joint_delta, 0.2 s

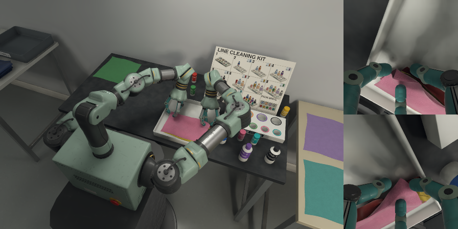R joints 101 33 -110 75 -112 127 -34, 496 -270 32, -42 -11 -90, -79 -44 42, 31, tips 0 -24 147, 20 12 146, -21 12 147. L joints 100 -18 -123 33 -86 126 -28, 495 -76 33, -41 11 -90, 79 -46 -42, 32, tips 0 24 147, 21 -12 147, -20 -12 146. Torso joints 241. Base. Camera -248 -341 946, 61 22 -76, 35 -94 0

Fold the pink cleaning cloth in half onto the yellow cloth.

R499501501500500499500502i501500500m500500500 L501503501506500497504501i500500500m500500500
